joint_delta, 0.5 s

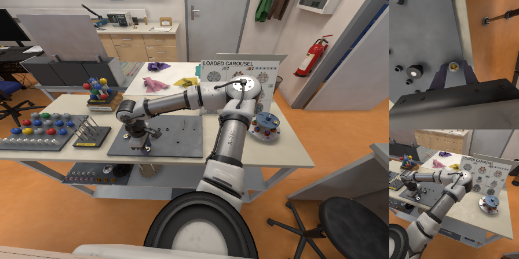R joints 23 105 -95 123 -80 77 6, 560 253 31, 0 0 -100, -100 -3 0, 38. Torso joints 614. Base. Camera 248 6 543, 66 5 -75, 8 -100 0

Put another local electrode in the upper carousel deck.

R499501500499501502500462 B500500500
